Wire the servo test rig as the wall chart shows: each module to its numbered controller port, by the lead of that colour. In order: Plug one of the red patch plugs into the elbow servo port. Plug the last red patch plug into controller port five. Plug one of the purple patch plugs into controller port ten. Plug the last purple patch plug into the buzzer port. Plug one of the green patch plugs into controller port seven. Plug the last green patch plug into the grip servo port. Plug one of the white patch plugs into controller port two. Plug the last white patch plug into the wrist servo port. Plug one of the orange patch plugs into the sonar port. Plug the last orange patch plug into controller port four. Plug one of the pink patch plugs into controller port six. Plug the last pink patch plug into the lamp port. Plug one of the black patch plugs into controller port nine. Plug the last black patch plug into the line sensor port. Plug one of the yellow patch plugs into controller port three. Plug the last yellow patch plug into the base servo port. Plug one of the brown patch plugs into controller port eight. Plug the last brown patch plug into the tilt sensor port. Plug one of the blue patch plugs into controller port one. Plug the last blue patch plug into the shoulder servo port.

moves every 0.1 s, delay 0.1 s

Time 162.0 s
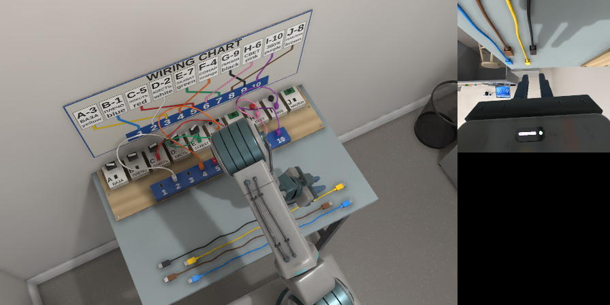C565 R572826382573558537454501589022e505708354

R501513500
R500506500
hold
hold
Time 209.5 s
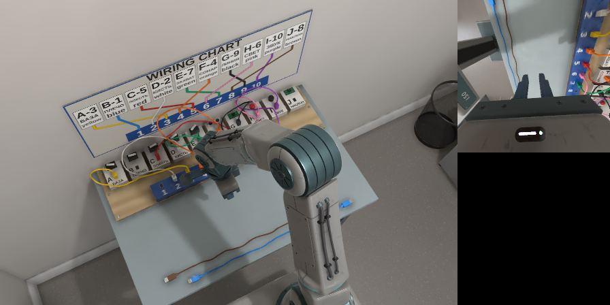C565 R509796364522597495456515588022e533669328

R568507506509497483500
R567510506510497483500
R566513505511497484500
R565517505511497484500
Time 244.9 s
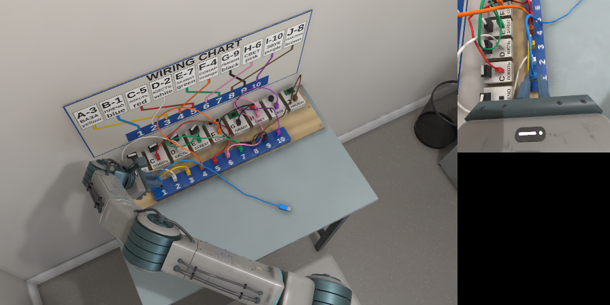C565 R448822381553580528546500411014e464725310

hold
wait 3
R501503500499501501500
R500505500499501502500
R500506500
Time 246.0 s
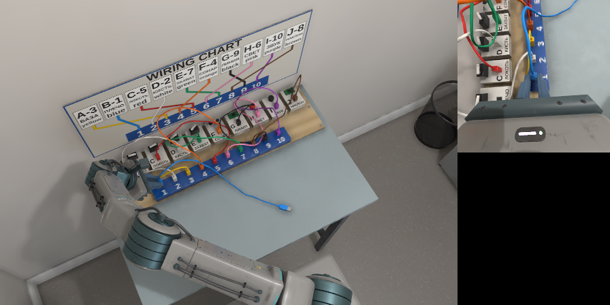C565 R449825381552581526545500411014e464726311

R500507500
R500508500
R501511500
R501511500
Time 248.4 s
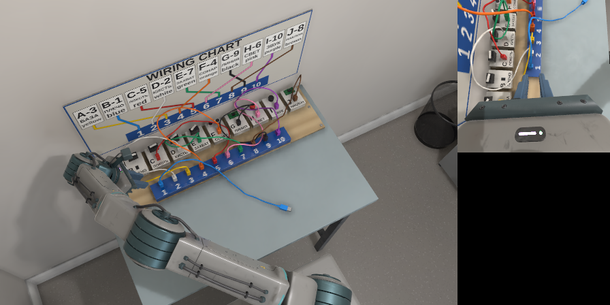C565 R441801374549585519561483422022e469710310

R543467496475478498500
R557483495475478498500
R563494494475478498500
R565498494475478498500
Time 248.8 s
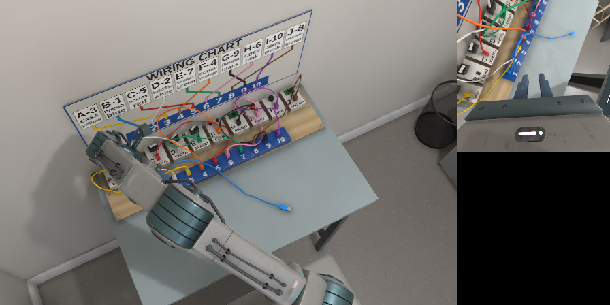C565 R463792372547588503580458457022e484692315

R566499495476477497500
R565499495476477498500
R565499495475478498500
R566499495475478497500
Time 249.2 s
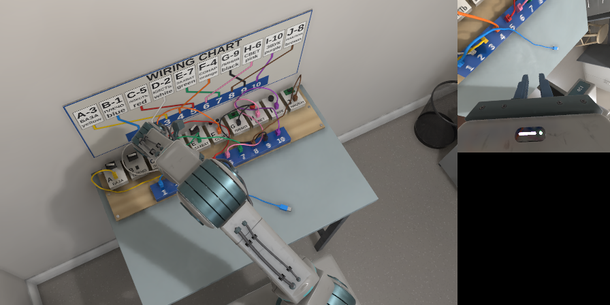C565 R491791370551585489586449503022e498683323

R565500496475478497500
R565501495475478498500
R564506496476478498500
R562515496476477498500
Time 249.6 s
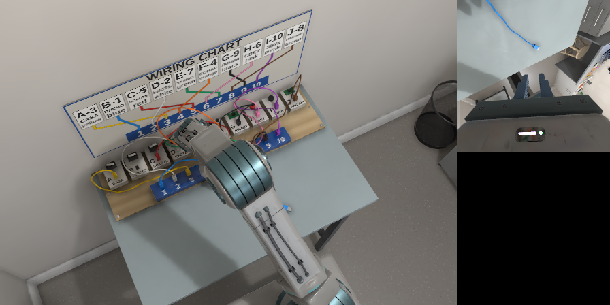C565 R519792368560577478575456549022e508680330

R555528497475477497500
R546540498475477497500
R536549499476477498500
R528553499477478498500
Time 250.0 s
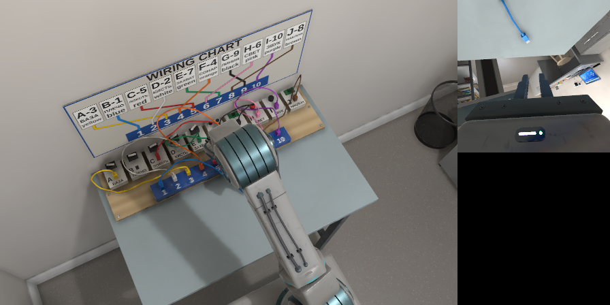C565 R540809367571566474551478583022e508692344

R519549500479481498500
R510542500483484499500
R504531500491490500500
R501521499
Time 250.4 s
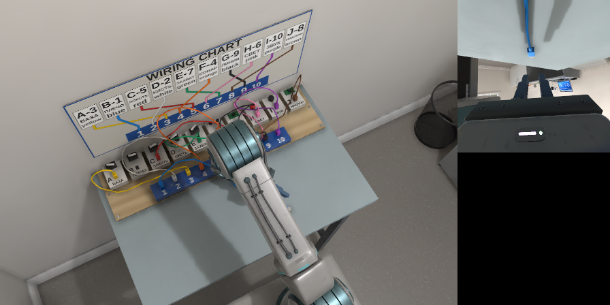C565 R545827367578558475530500595022e504709354

R500511500
R500504501500500500500
hold
hold
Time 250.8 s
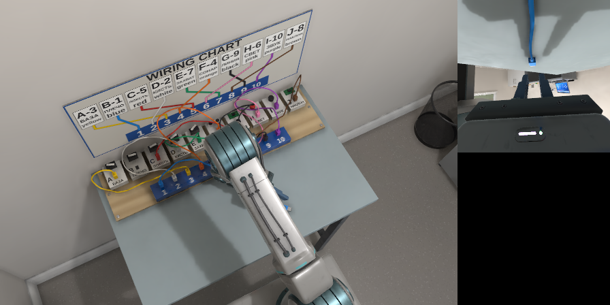C565 R545830367578557476529500596022e503712355

hold
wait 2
R500509499
R500518499
R499519500
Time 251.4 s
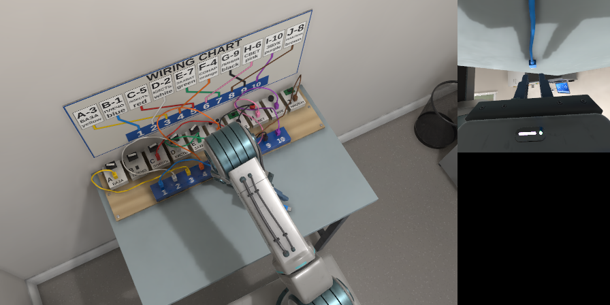C565 R545833367578557476530500596022e503715356

R499514500
R500508500
hold
hold
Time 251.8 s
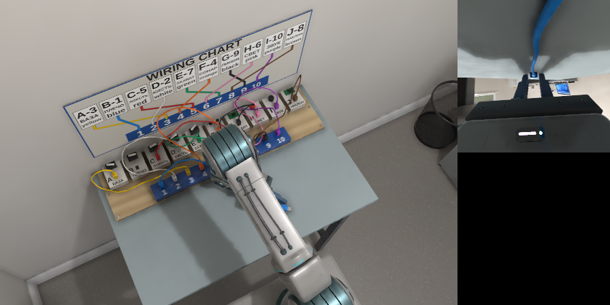C565 R545838367578557476530500596022e502719357

hold
R500500500500501500478
hold
hold
hold
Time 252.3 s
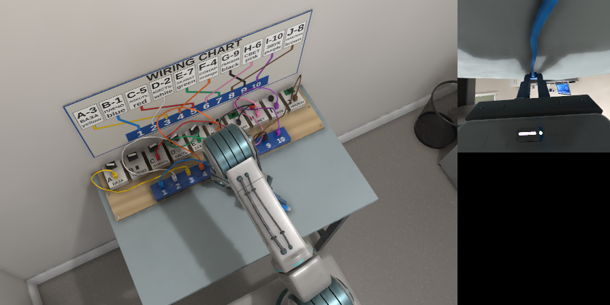C565 R545838367578557475530500595014e502719358

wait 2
R500489500
R500477500500499501500
R499466500500498505500
R497459501499496510500
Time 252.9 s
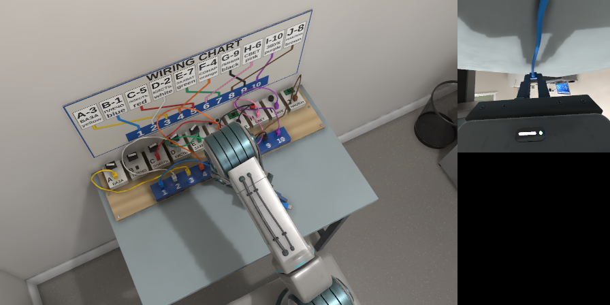C565 R545829367577560476529501596014e504710354

R493453502499495514500
R490449502499495516500
R487447502499494516500
R484448504499494516500
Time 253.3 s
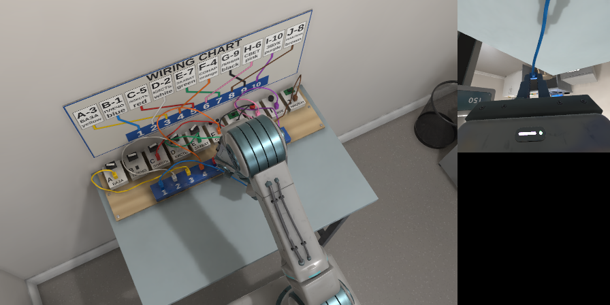C565 R541807368563576482520507598014e519684342

R475452507498494515500
R465459509498494515500
R454471512498494516500
R446482514499494516500
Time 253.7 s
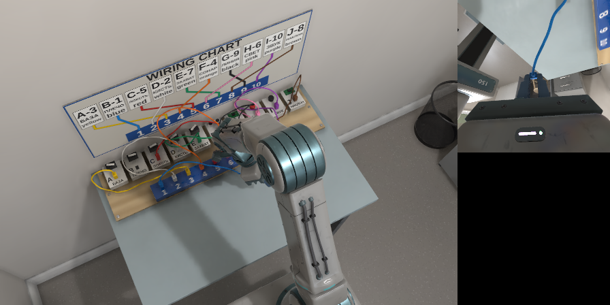C565 R526790372545588485508513599014e529672331

R442492515499494516500
R441497514499494516500
R441500515499494517500
R440500515499494517500
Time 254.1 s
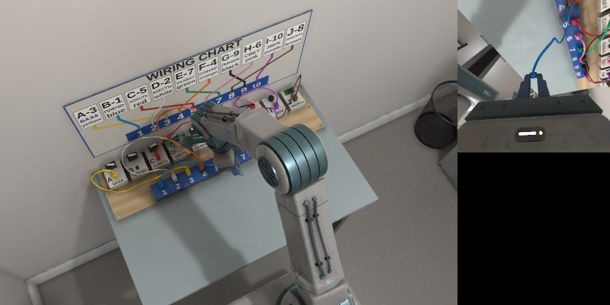C565 R501787378525596487495514599014e528673333

R440500515499494517500
R440500515499494517500
R440500514499495517500
R440499514499495516500
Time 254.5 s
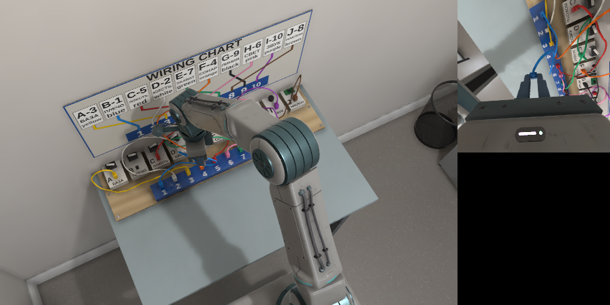C565 R476786384502599487483514598014e525679339

R440499514499494516500
R440500514499494517500
R440504515499494517500
R442510515499494517500
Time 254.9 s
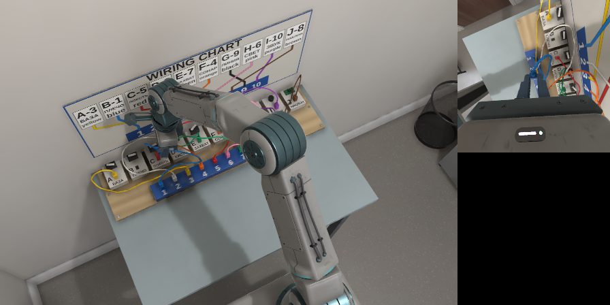C565 R450786390481597484471510595014e521689348

R450524514499494517500
R461538512499494517500
R476549509499495517500
R488554507499495516500
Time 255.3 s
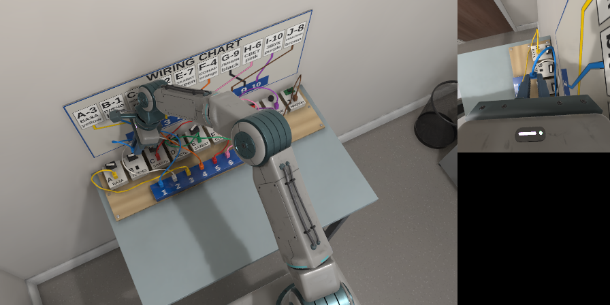C565 R433799395460589480461503592014e519706360

R495552504499495515500
R497546502499496512500
R499535501500498507500
R500525500
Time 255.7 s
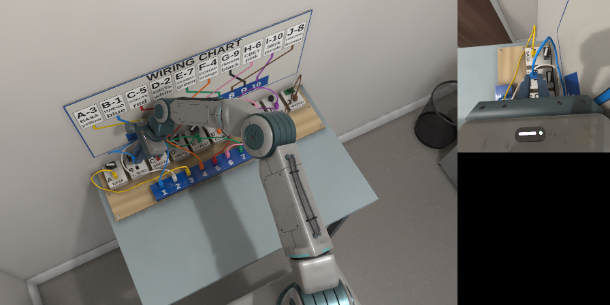C565 R431818397447581476455497589014e524723369

R500514499
hold
hold
hold
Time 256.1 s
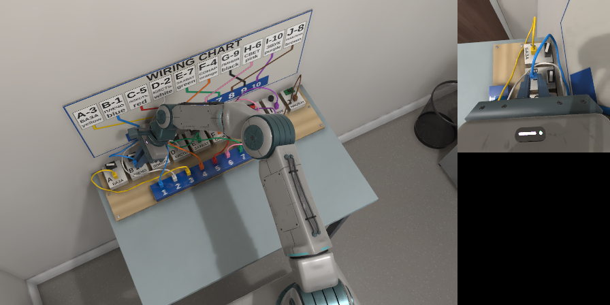C565 R431822397446581476455497589014e524725370

R501500500
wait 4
R499503502500500501500
R498506503
R498507503
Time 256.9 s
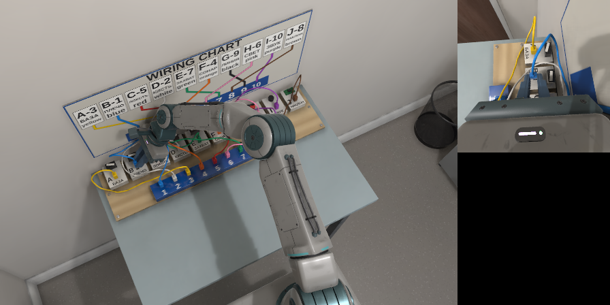C565 R431823397446581476455496589014e524727370

R499506501
R500505500
R500505500
R500506500
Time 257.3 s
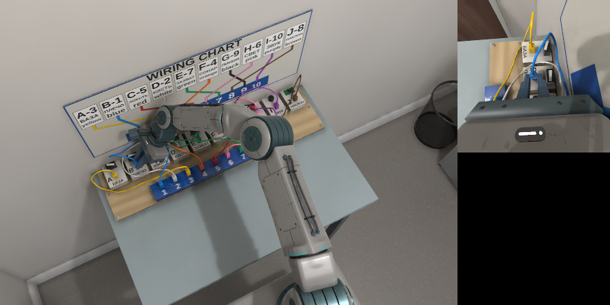C565 R431825398446581476456496589014e524729371

R500507500
R500509500
R500511500
R500512500
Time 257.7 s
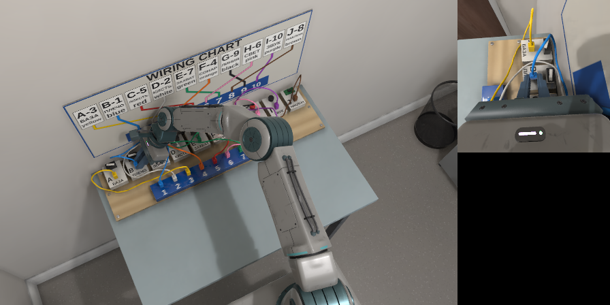C565 R431827398445580476456496589014e523731371

R500513500
R500513500
hold
R500509500501501499500
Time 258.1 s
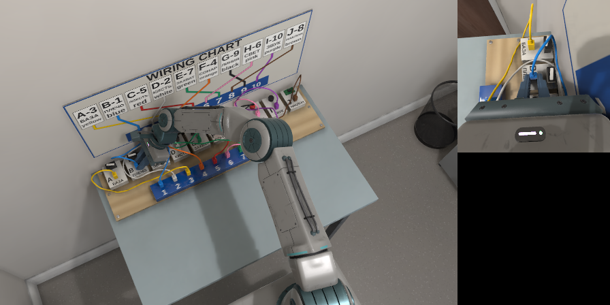C565 R431829398445580476455496589014e524732372

hold
hold
R500504500
R500499500
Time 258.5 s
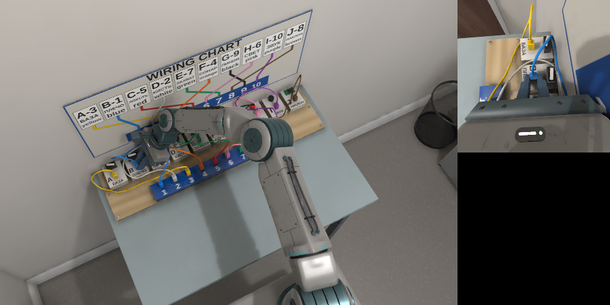C565 R431829398444580476456496590014e524732372

R500498500
hold
R500498500
hold
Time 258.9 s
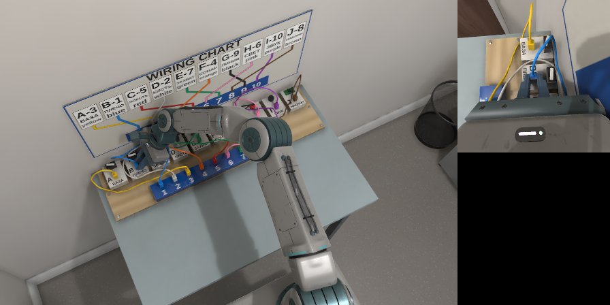C565 R431829398446581477456496590014e523731371

R500498500500500500510
R500498500500500501508
R501498500
R505494502
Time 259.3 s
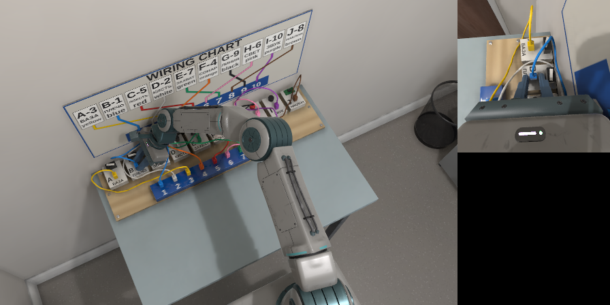C565 R431828398445580477456496590022e524731371

R510487503
R518477503
R522469503
R522458502
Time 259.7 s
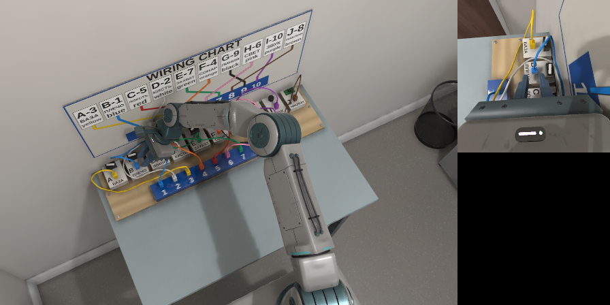C565 R437819399445580477456495590022e530723371

R518451500
R513448495
R511450488
R517461475
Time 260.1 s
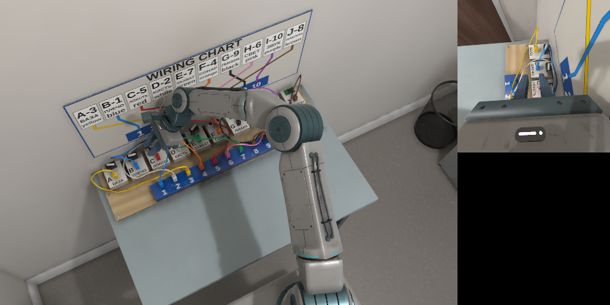C565 R444797397445580477456495590022e538706365

R525473464
R530484456
R532490454
R532494453e524471477
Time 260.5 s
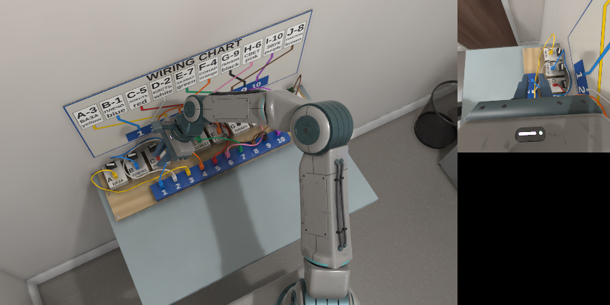C565 R456789380445580478456495590022e550691356

R532495454e523474476
R531495454e525477476
R531495454e526480476
R532495453e526481475
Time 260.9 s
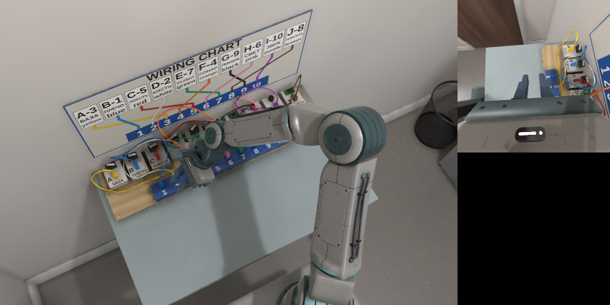C565 R469787360445580478456495590022e561680345

R531495454e525483474
R529495457e523485475
R526496462e521488477
R520497471e516491481
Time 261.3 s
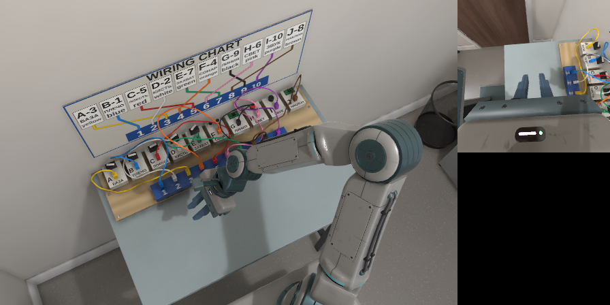C565 R481785341445580478456495590022e571673334

R514497479e512495486
R507498489e506498493
Re502500499
hold
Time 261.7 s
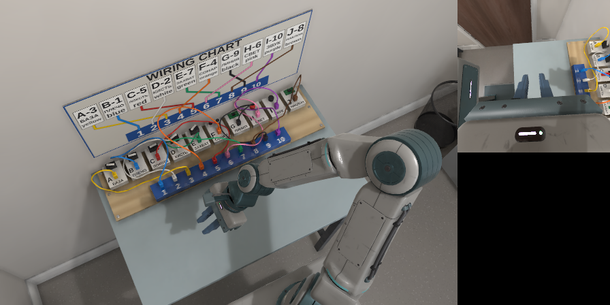C565 R485784336445580477456495590022e574672330

hold
R500500500500500499500
hold
hold
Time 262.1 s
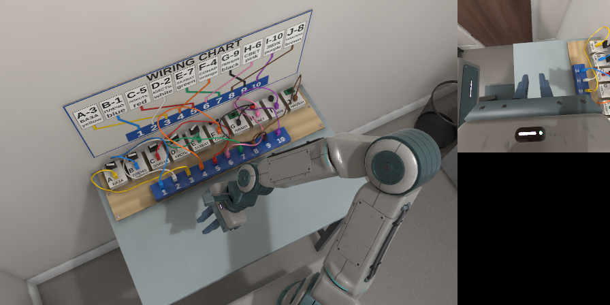C565 R485784336446581477456496590022e573671330

hold
hold
hold
hold
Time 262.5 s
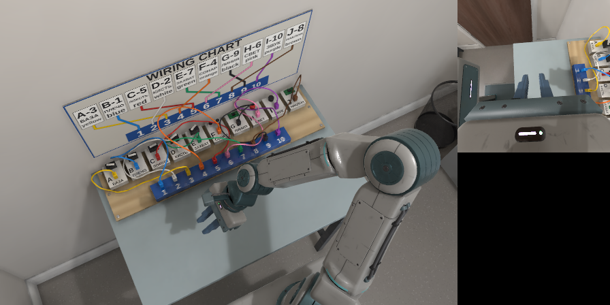C565 R485784336446581477456496590022e573671330

hold
hold
hold
hold
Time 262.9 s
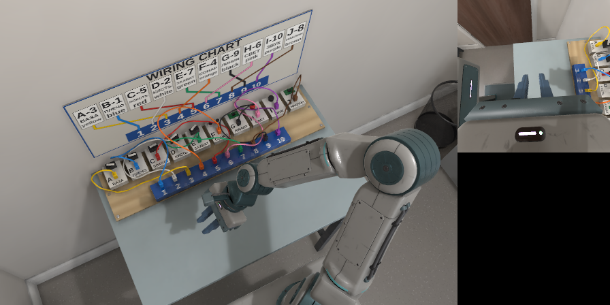C565 R485784336446581477456496590022e573671330

hold
hold
hold
hold
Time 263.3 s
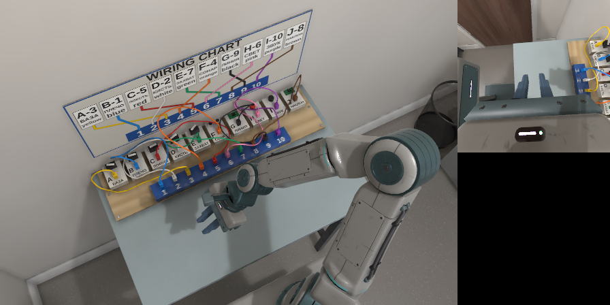C565 R485784336446581477456496590022e573671330

done
